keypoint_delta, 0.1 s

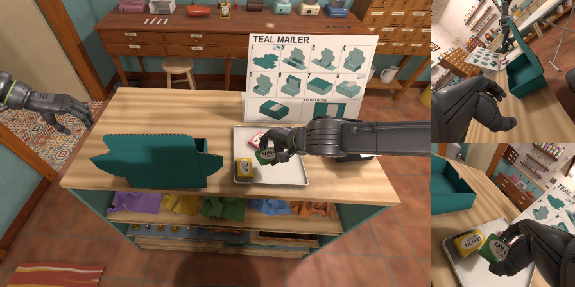R 151 464 349, -12 99 1, -32 -5 94, 41, tips 13 10 105, 20 64 105, 6 63 105, -8 34 49, -18 33 44. L -363 384 373, 13 99 4, -95 14 -27, 41, tips 13 -13 104, 18 -67 105, 4 -67 105, -11 -67 102, -23 -68 91. Base. Head 0 50. Camera 1376, 0 77 64, 100 0 0

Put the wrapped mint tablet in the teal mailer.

R473473508506498510493500470t502519497i499491499m500490498r500500500l500500499 L500500500496501499504499501t500500501i500500499m500500500r500500500l500500501 B500500500
